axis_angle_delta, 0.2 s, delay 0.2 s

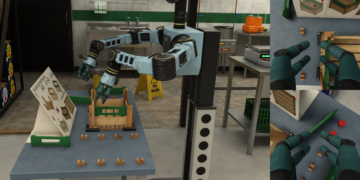R 587 -239 165, 41 28 -87, 56 -83 0, 20, tips 19 -18 131, 19 18 131, -19 18 131, -19 -18 131. L 478 215 184, 38 1 -92, 1 -100 -1, 21, tips 19 18 131, 19 -19 131, -19 -19 131, -19 18 131. Base. Camera 460 1591 665, -10 -95 -30, -99 10 2

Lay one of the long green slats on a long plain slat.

right position: 3.5 0.9 -2.8; rotation: -0.01 -0.02 -1.00 20.5; gripper: 2.0; thumb: 0.0 0.1 0.0; index: 0.0 0.0 0.0; middle: 0.0 -0.1 0.0; ring: 0.0 0.1 0.0
left position: 6.5 3.4 1.6; rotation: 0.00 -1.00 0.01 7.8; gripper: 2.1; thumb: 0.0 0.0 0.0; index: 0.0 0.0 0.0; middle: 0.0 0.1 0.1; ring: 0.0 0.0 0.0
base: 0.0 0.0 0.0
